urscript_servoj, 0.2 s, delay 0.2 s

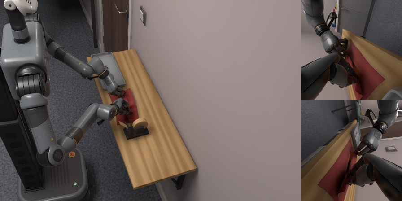R joints 3 45 -45 119 25 -29 -44, 495 -82 898, 67 3 -74, 4 100 7, 0, tips 15 38 125, 24 50 125, 6 52 125, -14 43 56. L joints 2 38 -46 119 16 -38 -42, 486 55 899, 67 4 -74, -7 100 -1, 0, tips 16 -37 124, 24 -51 125, 6 -49 125, -14 -43 57. Torso joints 762. Base. Camera 254 -1188 2254, 22 63 -74, 97 -24 7
servoj([0.0508, 0.7904, -0.7883, 2.0740, 0.4358, -0.5141, -0.7743]) # right
rq_move(255) # right
set_thumb([0.015, 0.038, 0.125]) # right
set_index([0.024, 0.050, 0.125]) # right
set_middle([0.006, 0.052, 0.125]) # right
set_ring([-0.014, 0.043, 0.056]) # right
servoj([0.0298, 0.6552, -0.8035, 2.0769, 0.2716, -0.6620, -0.7390]) # left
rq_move(255) # left
set_thumb([0.016, -0.037, 0.124]) # left
set_index([0.024, -0.051, 0.125]) # left
set_middle([0.006, -0.049, 0.125]) # left
set_ring([-0.014, -0.043, 0.057]) # left
set_torso([0.762])
set_base([0.000, 0.000, 0.0000])

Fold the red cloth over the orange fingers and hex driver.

servoj([0.0464, 0.7894, -0.7871, 2.0810, 0.4302, -0.5193, -0.7716]) # right
rq_move(254) # right
set_thumb([0.019, 0.059, 0.118]) # right
set_index([0.023, 0.040, 0.121]) # right
set_middle([0.006, 0.043, 0.121]) # right
set_ring([-0.013, 0.042, 0.057]) # right
set_thumb([0.017, -0.046, 0.122]) # left
set_index([0.024, -0.045, 0.123]) # left
set_middle([0.006, -0.044, 0.123]) # left
set_ring([-0.014, -0.042, 0.058]) # left
set_base([0.000, 0.000, 0.0001])
